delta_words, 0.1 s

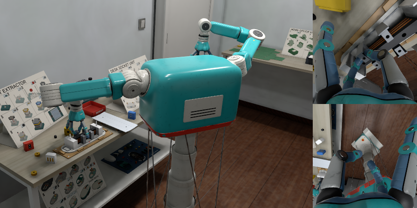R 281 553 1819, 0 100 0, 41 0 -91, 19, tips 0 -16 123, 93 0 111, 0 16 123, -96 0 108. L -372 846 1477, -2 100 -1, 58 2 82, 7, tips 0 8 123, 76 0 122, 0 -13 122, -75 0 122. Base. Camera 912, 2 41 91, 100 -4 0

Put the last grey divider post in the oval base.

R open 1t500500500i503500497m500500500r500500500 L right 1 down 9 close 7t500490494i500500500m500515492r500500500 B500500500
